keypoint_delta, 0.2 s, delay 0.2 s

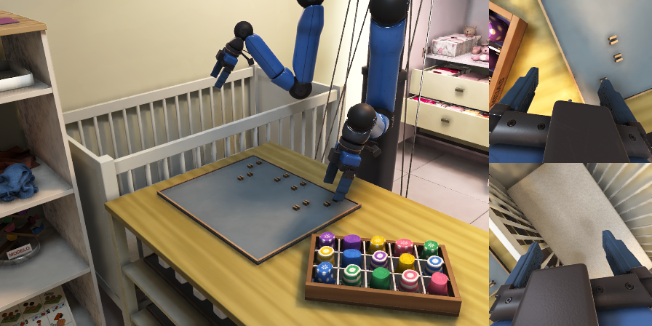R -129 528 1894, -52 85 3, -21 -16 97, 94. L 240 668 1209, -30 95 -3, -11 0 99, 94. Base. Camera 1555, -1 43 90, 100 3 0

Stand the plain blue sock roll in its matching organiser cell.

done
